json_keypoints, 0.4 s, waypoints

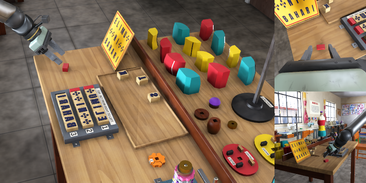R 452 443 838, 65 -23 -73, -34 -94 -1, 56. Base. Camera 277 -789 1643, 30 73 -62, 94 -34 5
{"arm": {"points": [374.8, 470.3, 925.8, 465.2, 478.4, 838.6, 439.4, 407.2, 838.1]}, "base": [0.0, 0.0, 0.000]}

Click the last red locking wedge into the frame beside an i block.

{"arm": {"points": [373.4, 470.5, 881.7, 466.4, 477.4, 797.3, 440.7, 406.1, 797.1]}, "base": [0.1, 0.0, 0.000]}
